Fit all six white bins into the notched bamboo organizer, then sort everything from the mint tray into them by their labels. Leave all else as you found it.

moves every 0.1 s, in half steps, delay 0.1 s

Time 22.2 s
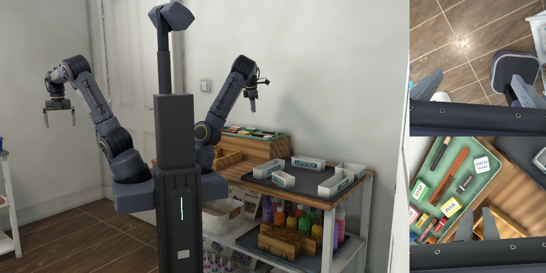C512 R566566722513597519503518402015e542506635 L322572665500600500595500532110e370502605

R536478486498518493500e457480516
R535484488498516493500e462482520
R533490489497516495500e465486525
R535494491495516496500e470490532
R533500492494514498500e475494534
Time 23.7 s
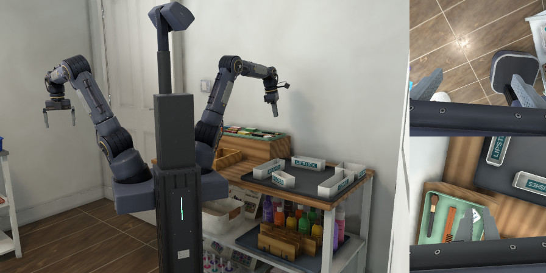C512 R596574714519598499464506407015e530503659 L322572666500600500595500532110e370502605

R541540475499514507500e528520519
R542540470499512507500e529520515
R539538470499512507500e530520511
R539536468502514507500e530520508
R535536467502512507500e529520504
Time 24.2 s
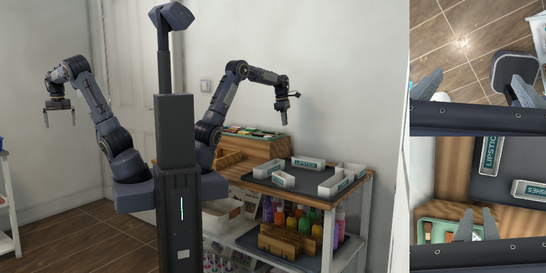C512 R607585707511599496452502412015e538509665 L322572666500600500595500532110e370502605

R533534465502512507500e531520501
R530530468502512504500e528518498
R529528467502512504500e528516495
R526524470503510505500e527516494
R525522469503508505500e524514494
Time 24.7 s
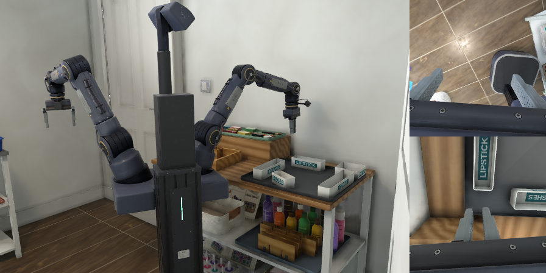C512 R616594699505600497443500418015e546514665 L322572666500600500595500532110e370502605

R522522469502508504500e521514494
R520518475503508503500e519512493
R517516478503508503500e518510492
R514512478503506503500
R511510481502506501500
